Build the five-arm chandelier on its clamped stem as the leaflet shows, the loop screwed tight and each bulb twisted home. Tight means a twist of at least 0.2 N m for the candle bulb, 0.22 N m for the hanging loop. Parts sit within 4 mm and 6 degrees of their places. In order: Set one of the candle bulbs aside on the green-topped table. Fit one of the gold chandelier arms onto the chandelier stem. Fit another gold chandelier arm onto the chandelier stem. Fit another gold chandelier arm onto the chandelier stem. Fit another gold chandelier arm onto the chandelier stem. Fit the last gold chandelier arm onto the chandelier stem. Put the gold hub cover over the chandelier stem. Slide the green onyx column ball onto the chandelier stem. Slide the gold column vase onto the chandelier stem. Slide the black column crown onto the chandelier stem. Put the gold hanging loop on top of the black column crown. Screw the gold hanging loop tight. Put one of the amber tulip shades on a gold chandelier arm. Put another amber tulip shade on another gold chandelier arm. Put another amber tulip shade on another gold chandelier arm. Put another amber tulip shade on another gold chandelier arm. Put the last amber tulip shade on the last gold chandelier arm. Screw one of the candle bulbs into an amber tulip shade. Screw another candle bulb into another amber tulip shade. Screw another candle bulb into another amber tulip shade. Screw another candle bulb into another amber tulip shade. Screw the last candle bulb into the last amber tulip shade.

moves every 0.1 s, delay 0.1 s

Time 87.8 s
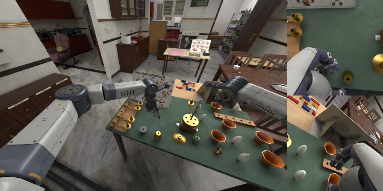C539 R624604357511599499558494581034t515522624i524571625m506572625r490540566l479539560e639558258 L517623346528582451529444423039t515480624i524427625m506426625r490460566l479461559e433558317 E500540

R529474449501506501500 L438523504510467525500r500500501e487490498
R527474450501506502500 L439523505513469522500t500504501r500500501e491495499
R528474450501505502500 L441527504515471520500
R528474450502505501500 L446528505517474518500
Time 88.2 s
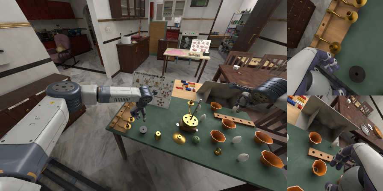C539 R635595338510600501564493576034t515522624i524571625m506572625r490540566l479539560e642554240 L493633349518595472572469439041t515481624i524425625m506425625r490460566l479461560e429556316 E500540

R529474449502506501500 L454527504516478515500
R528475450502506502500e492494447 L466521503513484511500
R528474450502505502500e489499450 L479514502508490507500
R528474450502505501500 L491506501
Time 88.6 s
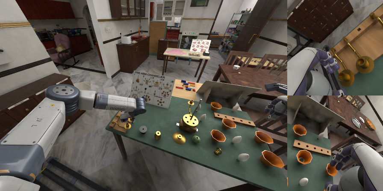C539 R648582314508600504571492570034t515522624i524571625m506572625r490540566l479539560e640550211 L472644351501600499593499463042t515482624i524425625m506424625r490460566l479461560e426561315 E500540

R525478456501505501500
R519483466501504501500
R511489480
R505496492500501500500 L500501501
